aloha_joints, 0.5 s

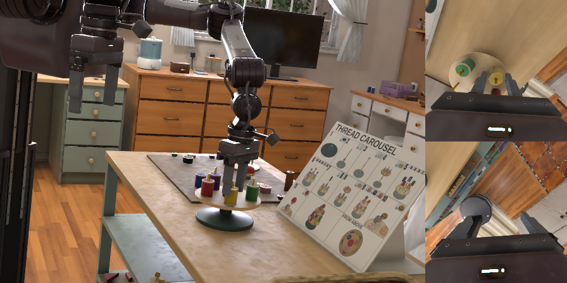R joints 6 126 -1 128 -69 31 132, 366 -354 340, -1 0 -100, 0 -100 0, 110. L joints 92 12 -114 76 -68 7 -44, 536 63 110, -1 0 -100, -33 -94 1, 41. Torso joints 822. Base. Camera 914 -1335 542, -30 93 -22, 94 33 13
[1.600, 0.211, -1.986, 1.321, -1.184, 0.118, -0.776, 0.37, 0.106, 2.205, -0.017, 2.232, -1.207, 0.549, 2.299, 1.00, 0.822, 0.000, 0.000, 0.000]

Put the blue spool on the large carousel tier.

[1.724, 0.339, -2.010, 1.366, -1.228, 0.207, -0.991, 0.44, 0.105, 2.204, -0.017, 2.232, -1.206, 0.549, 2.301, 1.00, 0.822, 0.000, 0.000, 0.000]
